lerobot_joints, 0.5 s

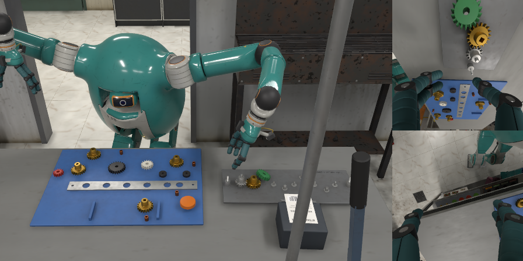R joints 137 111 -72 131 128 -108 -34, 301 -319 211, 0 0 -100, 0 100 0, 126, tips 0 -75 146, 12 74 147, -12 74 147. L joints 110 126 -89 101 -53 80 11, 376 492 96, 11 -35 -93, 97 25 2, 55, tips 0 37 146, 12 -36 146, -12 -35 146. Torso joints 390. Base. Camera 1402 625 902, -80 -20 -56, -24 97 0
{"right_j1.pos": 137.3, "right_j2.pos": 111.0, "right_j3.pos": -72.0, "right_j4.pos": 131.4, "right_j5.pos": 128.1, "right_j6.pos": -107.5, "right_j7.pos": -33.5, "right_grip.pos": 100, "right_thumb_x.pos": 0.0, "right_thumb_y.pos": -74.9, "right_thumb_z.pos": 145.6, "right_index_x.pos": 11.5, "right_index_y.pos": 73.7, "right_index_z.pos": 146.7, "right_middle_x.pos": -11.5, "right_middle_y.pos": 73.7, "right_middle_z.pos": 146.7, "left_j1.pos": 110.3, "left_j2.pos": 125.6, "left_j3.pos": -89.3, "left_j4.pos": 101.3, "left_j5.pos": -52.6, "left_j6.pos": 80.5, "left_j7.pos": 11.1, "left_grip.pos": 44, "left_thumb_x.pos": 0.0, "left_thumb_y.pos": 36.6, "left_thumb_z.pos": 145.6, "left_index_x.pos": 11.5, "left_index_y.pos": -35.5, "left_index_z.pos": 146.3, "left_middle_x.pos": -11.5, "left_middle_y.pos": -35.2, "left_middle_z.pos": 146.3, "t1.pos": 390.1, "forward.pos": 0.0, "left.pos": 0.0, "turn_left.pos": 0.0}

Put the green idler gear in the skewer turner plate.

{"right_j1.pos": 137.2, "right_j2.pos": 111.0, "right_j3.pos": -72.1, "right_j4.pos": 131.4, "right_j5.pos": 128.0, "right_j6.pos": -107.5, "right_j7.pos": -33.6, "right_grip.pos": 100, "right_thumb_x.pos": 0.0, "right_thumb_y.pos": -74.9, "right_thumb_z.pos": 145.6, "right_index_x.pos": 11.5, "right_index_y.pos": 73.6, "right_index_z.pos": 146.8, "right_middle_x.pos": -11.5, "right_middle_y.pos": 73.6, "right_middle_z.pos": 146.8, "left_j1.pos": 110.3, "left_j2.pos": 127.2, "left_j3.pos": -99.0, "left_j4.pos": 80.9, "left_j5.pos": -46.1, "left_j6.pos": 82.0, "left_j7.pos": -1.3, "left_grip.pos": 43, "left_thumb_x.pos": 0.0, "left_thumb_y.pos": 36.7, "left_thumb_z.pos": 145.5, "left_index_x.pos": 11.5, "left_index_y.pos": -35.6, "left_index_z.pos": 146.2, "left_middle_x.pos": -11.5, "left_middle_y.pos": -35.4, "left_middle_z.pos": 146.2, "t1.pos": 390.4, "forward.pos": -0.1, "left.pos": 0.0, "turn_left.pos": 0.0}
